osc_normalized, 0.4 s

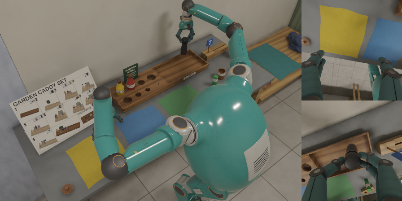R 568 -400 999, 0 -1 -100, -42 -91 1, 30, tips 0 -24 145, 12 23 146, -12 24 146. L 341 393 1024, 1 0 -100, 0 -100 0, 126, tips 0 75 145, 12 -74 147, -12 -74 147. Base. Camera -344 790 2074, 48 -47 -74, -70 -71 0

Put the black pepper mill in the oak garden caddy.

[-0.046, 0.509, 0.005, 0.001, 0.001, 0.163, 0.74, 0.000, 0.000, 0.000, 0.000, 0.000, 0.000, 0.000, 0.000, 0.000, 0.000, 0.000, 0.000, 0.000, 0.000, 0.000, -1.00, 0.000, 0.000, 0.000, 0.000, 0.000, 0.000, 0.000, 0.000, 0.000, 0.000, 0.000, 0.000]
